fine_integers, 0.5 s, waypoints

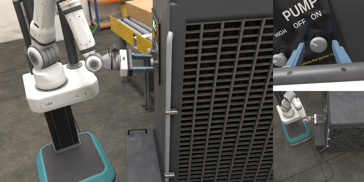R 412 373 1031, 33 94 -12, 87 -35 -35, 58. Camera 1237 -54 1487, -77 34 -54, 43 90 -5
41240,37338,103131,-16566,-7768,-11389,5783

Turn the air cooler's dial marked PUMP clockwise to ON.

41572,38258,102992,-16548,-7733,-11389,1783
